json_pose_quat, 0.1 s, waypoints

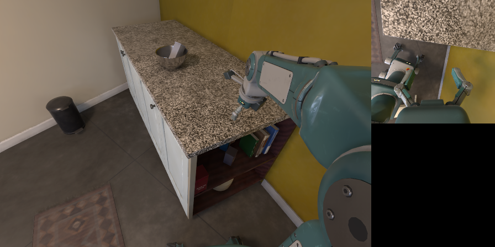R 449 -79 692, 33 -7 -94, 51 -82 24, 70. Base. Camera 23 147 1067, 72 -6 -69, -9 -100 0
{"arm": {"position": [0.449, -0.079, 0.692], "rotation": [0.084, 0.943, 0.284, 0.151], "gripper": 0.070}, "base": [0.000, 0.000, 0.000]}

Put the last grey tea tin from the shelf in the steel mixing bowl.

{"arm": {"position": [0.461, -0.101, 0.602], "rotation": [0.097, 0.952, 0.218, 0.190]}, "base": [0.000, -0.001, 0.001]}
